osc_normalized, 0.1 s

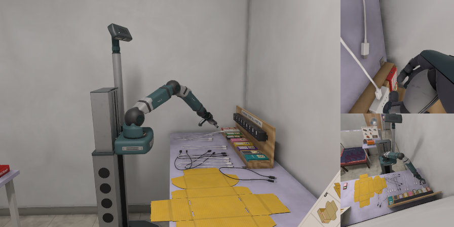R 639 527 86, 75 -2 -67, 2 100 0, 11, tips 18 28 106, 18 66 107, 6 43 74. Base. Camera 284 -1303 580, -2 98 -20, 100 1 -3

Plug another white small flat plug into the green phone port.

[-0.016, -0.042, -0.007, 0.010, -0.016, 0.000, 0.77, 0.000, 0.000, 0.000, 0.000, 0.000, 0.000, 0.000, 0.000, 0.000, 0.000, 0.000, 0.000]
